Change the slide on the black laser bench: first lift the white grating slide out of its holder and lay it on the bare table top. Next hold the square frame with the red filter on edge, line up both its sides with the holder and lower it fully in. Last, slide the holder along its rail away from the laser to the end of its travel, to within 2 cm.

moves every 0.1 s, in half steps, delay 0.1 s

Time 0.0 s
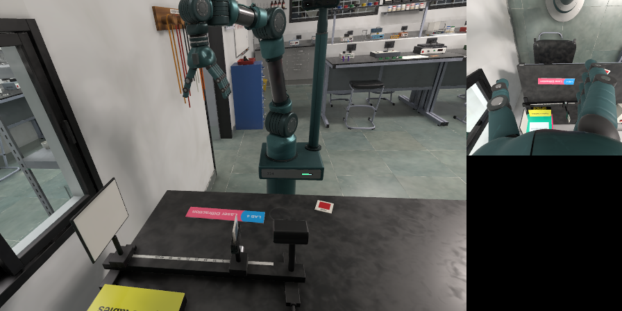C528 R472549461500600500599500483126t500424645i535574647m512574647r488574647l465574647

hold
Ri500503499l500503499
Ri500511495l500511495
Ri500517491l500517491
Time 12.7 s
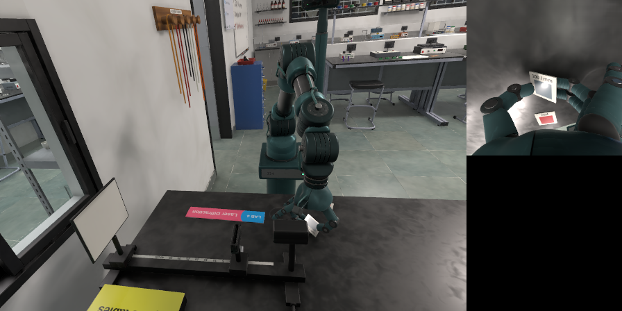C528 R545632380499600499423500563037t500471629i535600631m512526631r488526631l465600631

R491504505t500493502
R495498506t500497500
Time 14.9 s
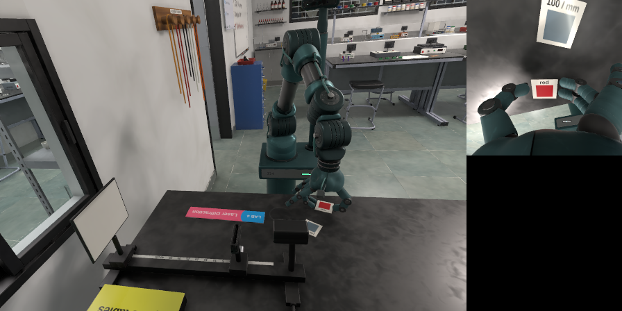C528 R559631397500600500411500546048t500466629i535602629m512532631r488532631l465602629

R498510499
R500512500
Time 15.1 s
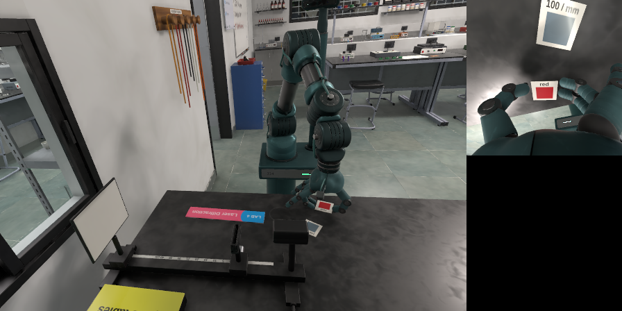C528 R559631396500600500411500546048t500466629i535602629m512532631r488532631l465602629

R500512500
R500512500
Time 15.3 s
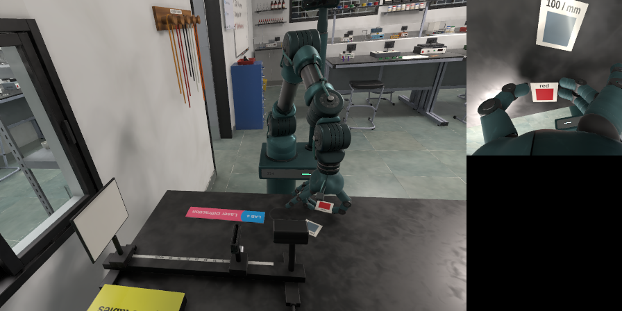C528 R559632396500600500411500546048t500466629i535602629m512532631r488532631l465602629

R500512500
R500512500
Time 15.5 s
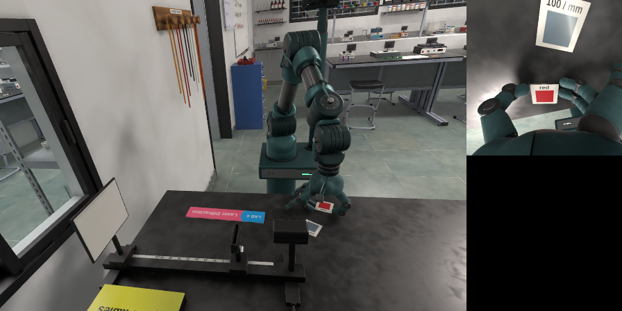C528 R559634396500600500411500546048t500466629i535602629m512532631r488532631l465602629

R500512500
R500500500
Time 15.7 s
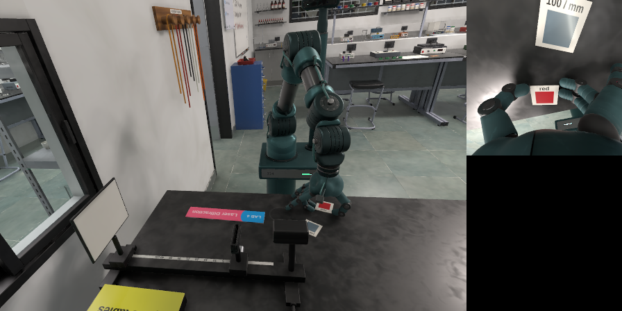C528 R559634396500600500411500546048t500466628i535602629m512532630r488532630l465602629

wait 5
Rt500502500m500497500r500497500
Rt500504500m500495500r500496500
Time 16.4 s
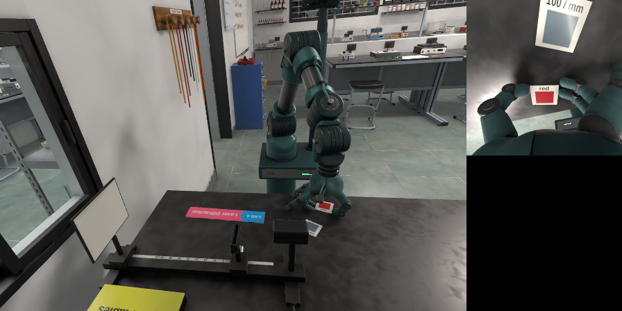C528 R559634396500600500411500546048t500466629i535602629m512532631r488532631l465602629

Rt500504500r500496500
hold
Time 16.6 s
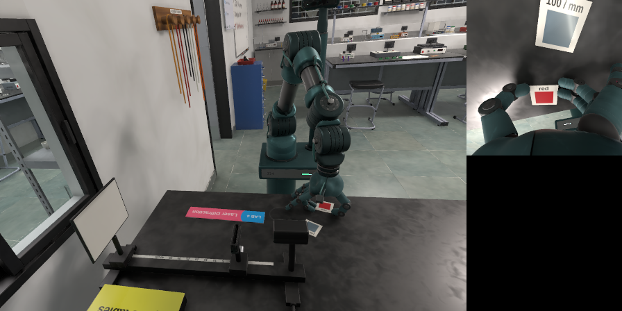C528 R559634396500600500411500546043t500468629i535602629m512529631r488529631l465602629

Ri500500501m500500499r500499500l500500501
R499502502t500504498i500498502m500499499r500497499l500498502
